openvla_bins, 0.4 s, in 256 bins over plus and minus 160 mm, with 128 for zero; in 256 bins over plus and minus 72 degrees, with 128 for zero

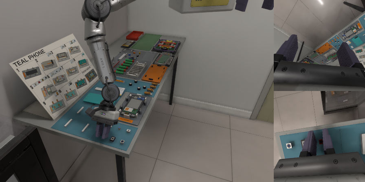R -140 175 777, -20 98 2, -94 -19 29, 18. L 384 -278 626, 0 83 56, -97 13 -20, 94. Base. Camera 1413, 0 -83 -56

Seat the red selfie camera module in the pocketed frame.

128 128 128 128 128 128 17 128 128 128 128 128 128 255 128 128 128
